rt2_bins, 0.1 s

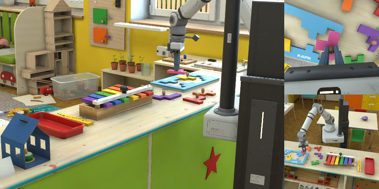R 373 509 108, -2 -1 -100, -99 -17 2, 13. Base. Camera -1676 -241 562, 88 40 -26, 42 -91 2

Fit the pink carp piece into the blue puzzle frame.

0 130 128 118 128 128 119 255 128 128 128
